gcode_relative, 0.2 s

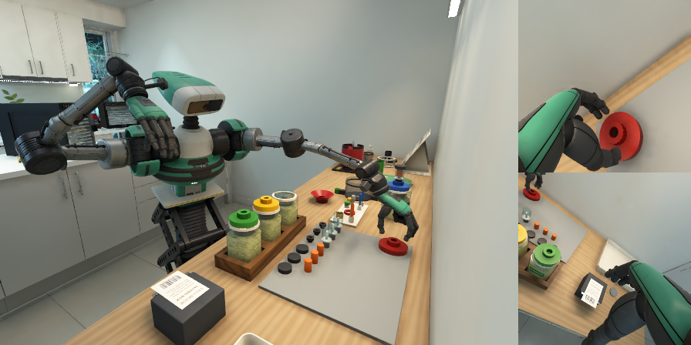R 424 -240 366, 0 -1 -100, 96 27 0, 96, tips 15 -12 123, 21 106 124, 4 106 125, -13 107 122, -28 104 102. L 768 367 67, 1 0 -100, -95 -31 -1, 56, tips 15 -11 124, 24 -82 125, 6 -83 125, -10 -40 66, -22 -39 59. Base. Camera 1115 -442 491, -77 58 -27, 61 79 -1

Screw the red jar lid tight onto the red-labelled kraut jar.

T2 G91 G1 X0.0 Y0.1 Z-11.9 A0.0 B0.0 C0.0 S56.3
